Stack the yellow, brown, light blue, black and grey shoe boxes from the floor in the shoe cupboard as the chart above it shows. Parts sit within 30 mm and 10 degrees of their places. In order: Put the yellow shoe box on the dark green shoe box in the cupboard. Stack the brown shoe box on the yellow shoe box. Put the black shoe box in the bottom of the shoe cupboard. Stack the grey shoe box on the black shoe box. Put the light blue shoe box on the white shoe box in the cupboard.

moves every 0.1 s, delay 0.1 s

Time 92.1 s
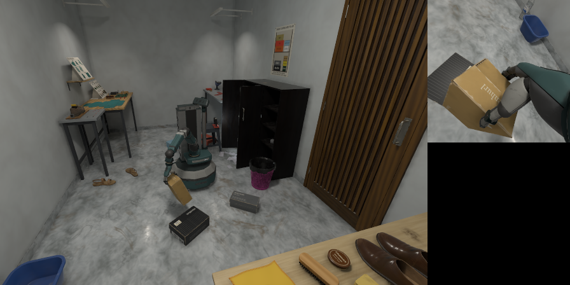C524 R411749617539591515436539434096t514488623i522606622m504604625e428673714

R540483514504517493500
R539486514504517493500
R537488515504517494500
R535490516503517495500
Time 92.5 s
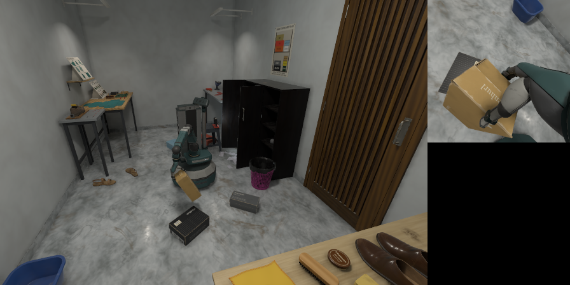C524 R428742623552585508426549455096t514488623i522606622m505604625e435667720

R533491516503517495500t499525502i498473504
R533492516503518495500
R532493517503518496500
R531493518503518496500
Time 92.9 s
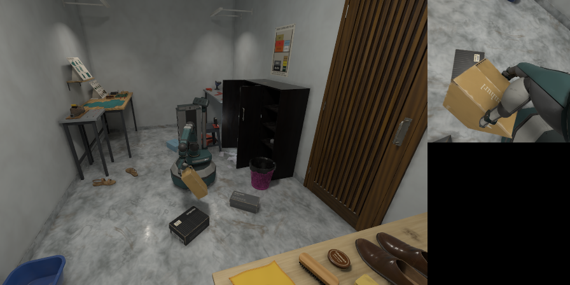C524 R442739630558581497420556477096t514488623i521606622m504604625e439663728

R531493519504518496500
R530493520504517497500
R529493521503517497500
R529493522503518497500
